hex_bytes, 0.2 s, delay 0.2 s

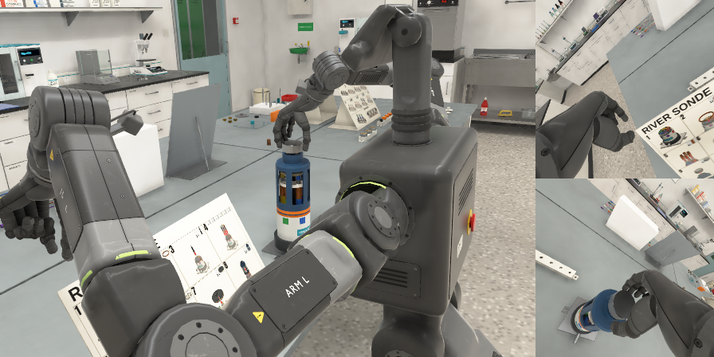R 56 320 1130, 1 100 0, -80 1 60, 63, tips 15 8 124, 21 85 126, 4 86 126, -12 86 122, -27 86 109. L -303 294 545, 0 100 0, 85 0 -52, 9, tips 15 -30 124, 15 -65 125, 6 -43 74, -10 -40 66, -22 -39 60. Base. Camera 626, -1 34 94, 100 3 0

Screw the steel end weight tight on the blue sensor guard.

7FD7F77FF803808345585800800800800800800800800800800800800800800800800800800800800800E6C800800800800800800800800800800800800800800800800800800
